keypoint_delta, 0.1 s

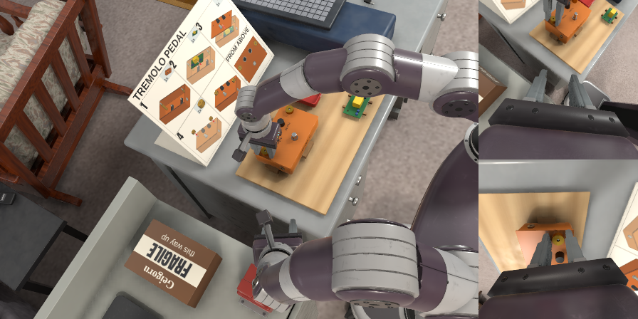R -128 996 511, -1 100 0, -94 0 34, 30. L -87 901 270, -1 73 68, 100 1 0, 44. Base. Camera 1827, -18 88 44, 98 19 0

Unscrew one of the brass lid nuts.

R500500500486500480514500521 L500500500 B500500500
